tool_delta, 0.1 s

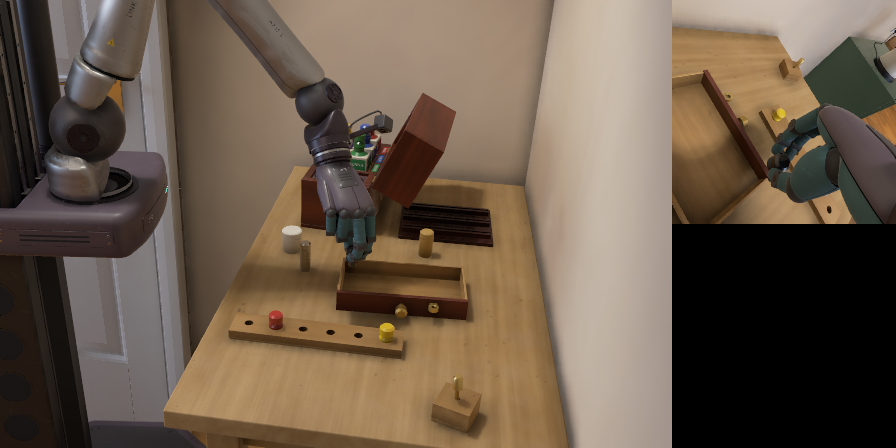R 44 563 1024, 0 100 -1, 40 -1 -92, 14, tips 15 31 124, 24 60 125, 6 61 125, -10 42 56, -22 42 51. Base. Camera 667, 1 45 89, 100 -3 0

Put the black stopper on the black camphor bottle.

R520439486500500501486t501513496i499493498m500493497r500500500l501499501 B500500500
